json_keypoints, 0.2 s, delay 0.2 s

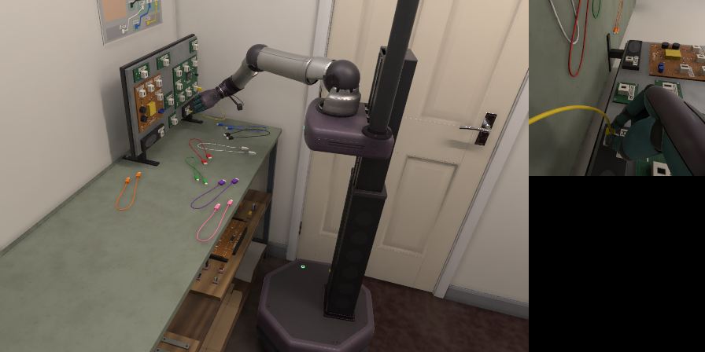R 665 -342 948, 80 -5 -59, 13 99 10, 0, tips 15 37 125, 16 55 126, 7 45 63, -10 43 56, -22 42 51. Base. Camera 144 1252 1667, 9 -84 -53, -99 -15 7
{"arm": {"points": [568.1, -336.0, 1018.8, 663.2, -351.4, 946.5, 665.9, -331.7, 948.6], "thumb": [14.9, 36.5, 124.6], "index": [16.1, 54.9, 126.4], "middle": [6.7, 44.7, 63.3], "ring": [-10.1, 42.7, 56.1], "little": [-21.8, 41.6, 50.8]}, "base": [0.0, 0.0, 0.000]}

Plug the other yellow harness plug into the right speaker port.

{"arm": {"points": [577.2, -337.3, 1018.2, 672.9, -351.2, 946.5, 674.9, -331.3, 948.1], "thumb": [18.6, 64.8, 112.5], "index": [22.0, 25.2, 112.1], "middle": [6.7, 44.5, 63.7], "ring": [-10.6, 42.2, 56.7], "little": [-21.4, 41.6, 50.7]}}
